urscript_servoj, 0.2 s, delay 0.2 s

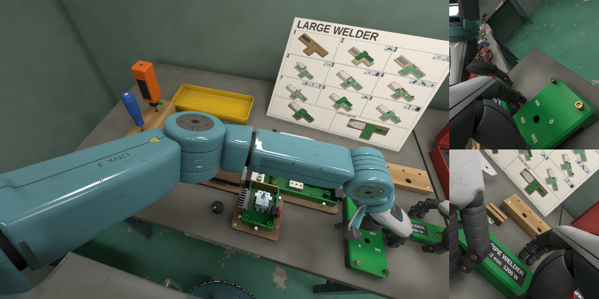R joints -38 88 20 127 34 -43 61, 424 -384 784, 0 0 -100, 100 0 0, 64, tips 15 7 124, 24 86 126, 6 87 126. L joints 79 -17 -93 68 71 -49 -5, 380 -257 784, 0 0 -100, 0 100 0, 95, tips 15 8 124, 24 -101 126, 7 -102 125. Torso joints 221. Base. Head 16 53. Camera 176 20 1265, 57 16 -80, 28 -96 0
servoj([-0.6689, 1.5333, 0.3448, 2.2238, 0.5978, -0.7512, 1.0692]) # right
rq_move(84) # right
set_thumb([0.015, 0.007, 0.124]) # right
set_index([0.024, 0.086, 0.126]) # right
set_middle([0.006, 0.087, 0.126]) # right
servoj([1.3857, -0.3051, -1.6190, 1.1792, 1.2479, -0.8508, -0.0849]) # left
rq_move(4) # left
set_thumb([0.015, 0.008, 0.124]) # left
set_index([0.024, -0.101, 0.126]) # left
set_middle([0.007, -0.102, 0.125]) # left
set_torso([0.221])
set_base([0.000, 0.000, 0.0000])
set_head([0.2801, 0.9316])

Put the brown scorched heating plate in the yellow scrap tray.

servoj([-0.6349, 1.4549, 0.4250, 2.2621, 0.7093, -0.8429, 0.9287]) # right
rq_move(83) # right
set_thumb([0.015, 0.006, 0.125]) # right
set_index([0.024, 0.087, 0.126]) # right
servoj([1.4251, -0.2932, -1.5894, 1.2297, 1.2507, -0.8905, -0.0457]) # left
rq_move(0) # left
set_thumb([0.015, 0.012, 0.123]) # left
set_index([0.024, -0.106, 0.125]) # left
set_middle([0.007, -0.107, 0.125]) # left
set_base([0.000, 0.000, -0.0001])
set_head([0.2816, 0.9305])
